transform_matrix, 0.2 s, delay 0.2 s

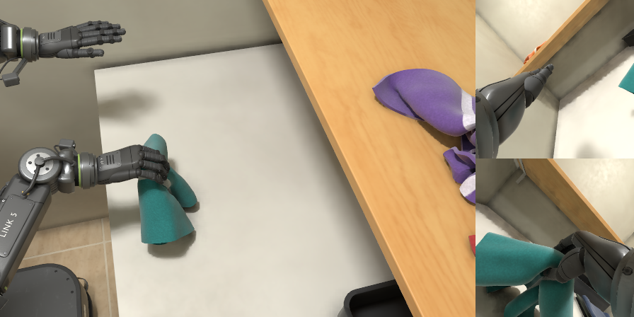R 524 9 144, 65 0 -76, 76 0 65, 21, tips 13 22 105, 18 56 105, 4 55 106, -10 51 102, -23 52 92. L 447 249 212, 61 -1 -79, -79 0 -61, 25, tips 47 -87 63, 22 -121 81, 3 -129 86, -15 -122 82, -33 -103 71. Base. Camera 529 -493 851, 17 57 -81, 97 -25 4
right matrix: 0.003 0.764 0.645 0.524 1.000 -0.002 -0.002 0.009 0.000 0.645 -0.764 0.144; gripper: 0.021; thumb: 0.013 0.022 0.105; index: 0.018 0.056 0.105; middle: 0.004 0.055 0.106; ring: -0.010 0.051 0.102; little: -0.023 0.052 0.092
left matrix: -0.001 -0.791 0.612 0.447 -1.000 -0.003 -0.006 0.249 0.006 -0.612 -0.791 0.212; gripper: 0.025; thumb: 0.047 -0.087 0.063; index: 0.022 -0.121 0.081; middle: 0.003 -0.129 0.086; ring: -0.015 -0.122 0.082; little: -0.033 -0.103 0.071
base: 0.000 0.000 0.000

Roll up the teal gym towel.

right matrix: -0.006 0.742 0.670 0.562 1.000 0.005 0.003 0.010 -0.001 0.670 -0.742 0.099; gripper: 0.018; thumb: 0.012 0.024 0.104; index: 0.018 0.054 0.105; middle: 0.004 0.055 0.105; ring: -0.010 0.050 0.102; little: -0.023 0.053 0.092
left index: 0.022 -0.120 0.081; ring: -0.015 -0.121 0.082; little: -0.033 -0.102 0.072
